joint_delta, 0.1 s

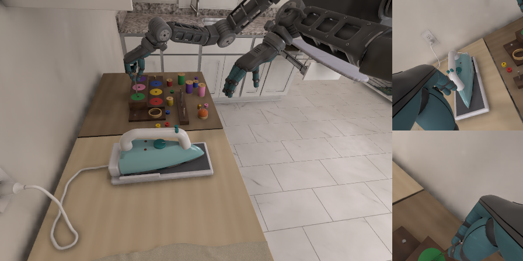R joints 28 25 -19 83 17 -63 21, 672 -303 149, 10 -1 -99, 99 -9 10, 0, tips 15 37 125, 16 54 126, 6 44 70, -10 41 62. L joints 78 39 -94 136 38 -93 96, 395 60 254, 0 0 -100, -100 0 0, 96, tips 15 12 123, 21 -106 124, 4 -106 125, -13 -107 122. Torso joints 550. Base. Camera 778 494 567, -34 -65 -68, -91 42 6

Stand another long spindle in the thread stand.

R499500500501499500501500t500504499i500495498r500500500 B500500500
